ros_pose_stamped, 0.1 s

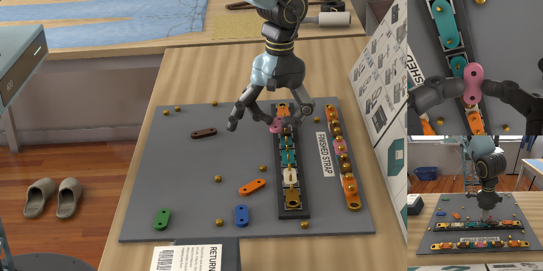R 732 26 828, -8 2 -100, -96 25 8, 18, tips 0 -25 158, 30 95 176, 0 17 160, -30 96 176. Camera 714 -1305 1512, -10 88 -47, 99 6 -9
pose: {position: {x: 0.7322, y: 0.0256, z: 0.8278}, orientation: {x: 0.611, y: -0.791, z: -0.031, w: 0.023}}
gripper: {position: 0.0184}
thumb: {thumb_x: 0.0000, thumb_y: -0.0246, thumb_z: 0.1575}
index: {index_x: 0.0303, index_y: 0.0949, index_z: 0.1759}
middle: {middle_x: 0.0000, middle_y: 0.0171, middle_z: 0.1600}
ring: {ring_x: -0.0303, ring_y: 0.0956, ring_z: 0.1757}

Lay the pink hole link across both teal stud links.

pose: {position: {x: 0.7438, y: 0.0006, z: 0.8256}, orientation: {x: 0.672, y: -0.739, z: -0.029, w: 0.026}}
gripper: {position: 0.0036}
thumb: {thumb_x: 0.0000, thumb_y: -0.0196, thumb_z: 0.1553}
index: {index_x: 0.0303, index_y: 0.0945, index_z: 0.1761}
middle: {middle_x: 0.0000, middle_y: 0.0094, middle_z: 0.1564}
ring: {ring_x: -0.0303, ring_y: 0.0957, ring_z: 0.1755}
